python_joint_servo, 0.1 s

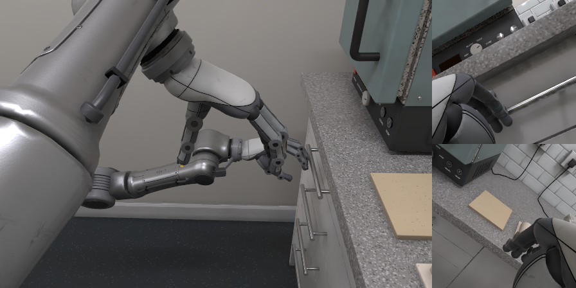R joints 112 33 -65 83 -102 96 -108, 585 80 456, 0 0 -100, 100 0 0, 104, tips 9 -10 133, 25 112 135, 7 113 135, -11 113 131. L joints 14 27 1 102 14 -30 24, 741 410 154, 75 -12 -66, -67 -11 -74, 37, tips 14 -24 134, 25 -76 135, 6 -78 136, -11 -77 131. Torso joints 528. Camera 603 -313 754, -7 81 -58, 100 6 -3
right.servo_j([1.957, 0.583, -1.130, 1.445, -1.782, 1.672, -1.883])
right.gripper.move(0.104)
right.move_thumb(0.009, -0.010, 0.133)
right.move_index(0.025, 0.112, 0.135)
right.move_middle(0.007, 0.113, 0.135)
right.move_ring(-0.011, 0.113, 0.131)
left.servo_j([0.253, 0.476, 0.017, 1.773, 0.241, -0.521, 0.413])
left.gripper.move(0.037)
left.move_thumb(0.014, -0.024, 0.134)
left.move_index(0.025, -0.076, 0.135)
left.move_middle(0.006, -0.078, 0.136)
left.move_ring(-0.011, -0.077, 0.131)
torso.move(0.528)

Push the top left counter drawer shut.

right.servo_j([1.959, 0.583, -1.129, 1.447, -1.782, 1.673, -1.881])
left.servo_j([0.188, 0.404, 0.031, 1.761, 0.171, -0.373, 0.360])
left.gripper.move(0.038)
left.move_index(0.025, -0.077, 0.135)
left.move_middle(0.006, -0.079, 0.136)
left.move_ring(-0.011, -0.078, 0.131)
